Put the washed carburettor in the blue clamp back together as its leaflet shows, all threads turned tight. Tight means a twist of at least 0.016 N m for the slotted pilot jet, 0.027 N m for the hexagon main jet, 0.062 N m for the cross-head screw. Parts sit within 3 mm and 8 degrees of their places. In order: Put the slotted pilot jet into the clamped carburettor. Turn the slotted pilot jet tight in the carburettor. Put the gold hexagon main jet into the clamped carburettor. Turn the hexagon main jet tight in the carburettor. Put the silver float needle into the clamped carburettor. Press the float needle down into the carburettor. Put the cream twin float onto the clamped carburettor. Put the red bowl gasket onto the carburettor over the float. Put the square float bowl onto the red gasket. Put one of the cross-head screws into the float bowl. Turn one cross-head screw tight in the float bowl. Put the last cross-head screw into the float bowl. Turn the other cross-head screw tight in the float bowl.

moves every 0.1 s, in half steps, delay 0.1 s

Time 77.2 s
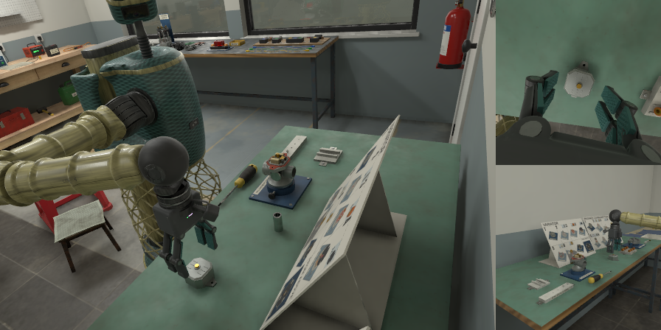C530 R453627375500600500439500421076e338584408

R503544496
R500540498
R500530500
R500516502
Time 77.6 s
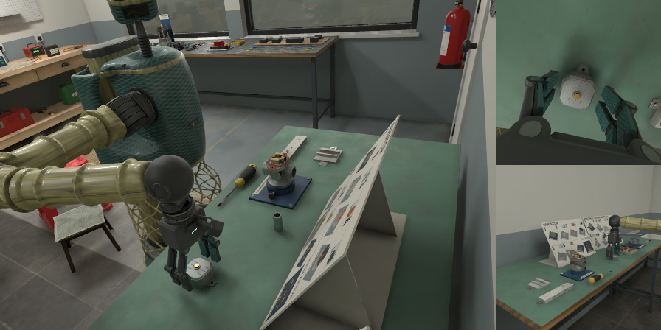C530 R453635374500600500439500421076e337586408

hold
hold
R502496502500500500477
hold
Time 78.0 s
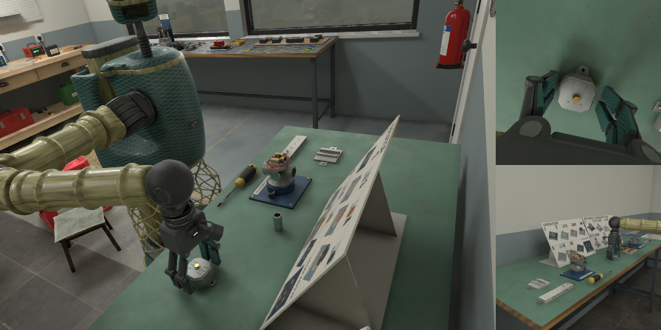C530 R453636374500600500439500421074e337586408

hold
hold
hold
hold
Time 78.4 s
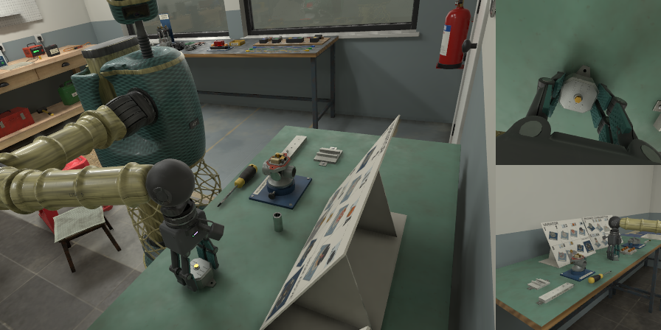C530 R454636374500600500439500421056e337586408

R500486502
R500470502
R500442502
R501418504
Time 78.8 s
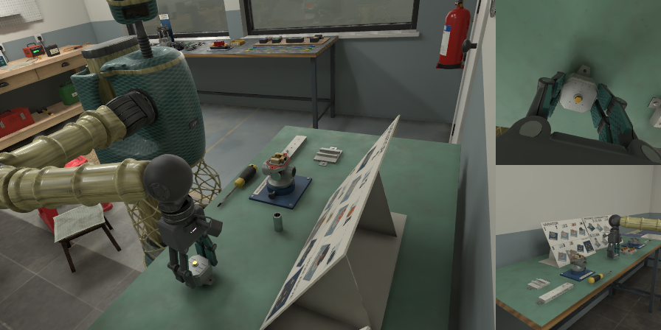C530 R453629374500600500439500421056e337585408

R505402507500496500500e512480500
R508400513500490500500
R522418533500478500500
R537438553498462500500
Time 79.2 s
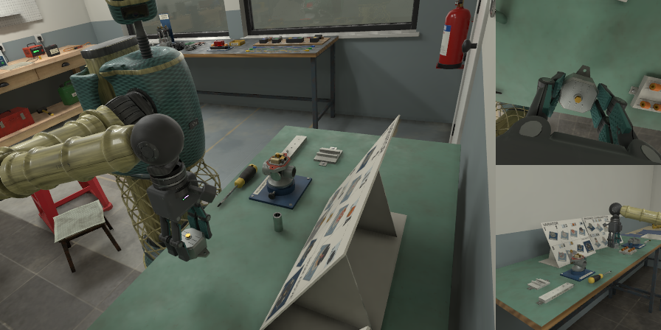C530 R455610377501600501446501416056e341579408

R555462576498444502500
R565478591500430502500
R570486598500424500500e549474496
R570486598500424498500e551478497
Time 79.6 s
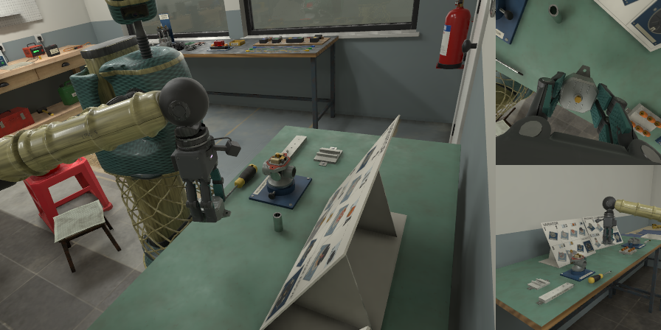C530 R469604396500600499492499400056e351571407

R568486596502424500500e555472499
R567488591502424500500e563472500
R567490591502426498500
R568486596502430498500
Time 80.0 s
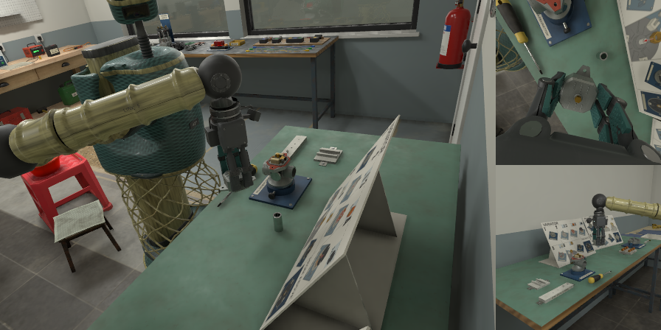C530 R483601416500600500547500412056e364565407

R570486600500438500500
R570488598500448500500e577470510
R568490596500460498500e577474512
R563494589502470498500e575476514
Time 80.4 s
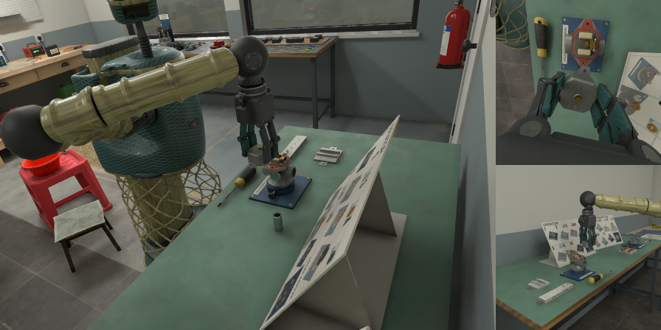C530 R500598440500600499580500440056e381558410

R553496575502478500500e565480515
R541502558500484500500e549488510
R524510533500490498500
R510518515
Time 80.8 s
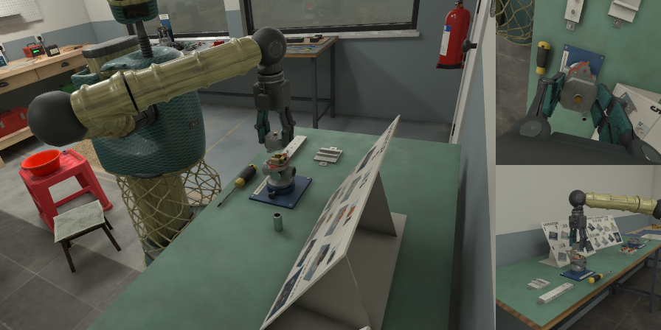C530 R507599450500600500586500449056e393554412

R502514502
R500504500
hold
hold
hold
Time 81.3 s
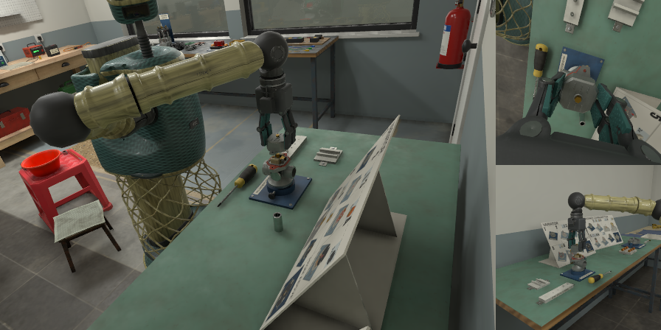C530 R507601451500600500586500449056e393555412

hold
hold
R497510496
R493524489
R495536489
